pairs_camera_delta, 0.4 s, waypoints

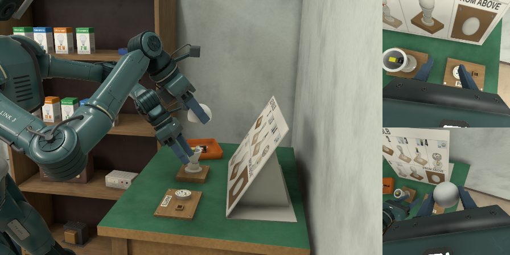R 19 -31 949, 58 70 41, 32 27 -91, 56. L -12 90 1214, 57 81 12, -19 27 -94, 61. Base. Camera 544, 0 -96 -28

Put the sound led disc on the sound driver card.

R: grip=-10 | L: position x=-10 y=+73 z=-43 rotation rx=+0.0 ry=+0.1 rz=-0.1 grip=+5 | base forward=+0 left=+0 turn_left=+0.0
